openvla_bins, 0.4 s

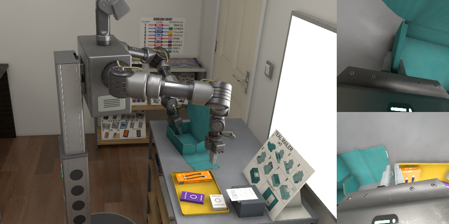R 215 239 1780, -5 90 42, 38 41 -83, 10. L 66 115 2119, 29 79 53, 37 42 -83, 9. Base. Camera 1821, 5 -90 -43

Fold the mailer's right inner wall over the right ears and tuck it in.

128 128 128 129 128 128 4 128 127 128 128 128 128 18 128 128 128
